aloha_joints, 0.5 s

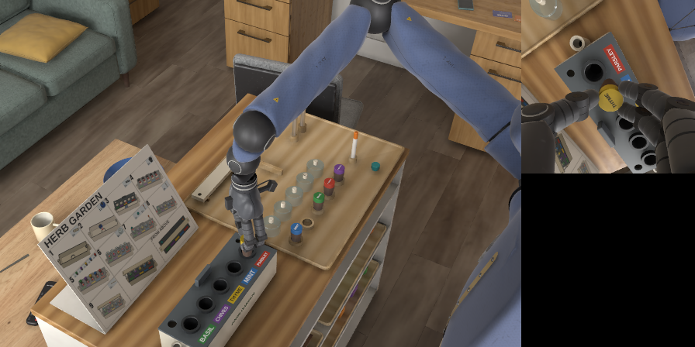R joints 114 16 -112 106 -70 19 33, 700 32 197, -1 -1 -100, -83 56 0, 22, tips 0 -22 176, 15 22 178, -15 23 178. Torso joints 666. Base. Camera 131 930 1407, 37 -63 -68, -86 -51 0
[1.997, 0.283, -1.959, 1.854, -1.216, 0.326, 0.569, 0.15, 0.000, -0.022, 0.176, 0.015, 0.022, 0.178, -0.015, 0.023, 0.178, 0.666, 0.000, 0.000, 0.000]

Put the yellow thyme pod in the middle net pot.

[1.962, 0.116, -1.934, 1.697, -1.211, 0.347, 0.594, 0.05, 0.000, -0.013, 0.173, 0.015, 0.014, 0.175, -0.015, 0.017, 0.175, 0.666, 0.000, 0.000, 0.000]
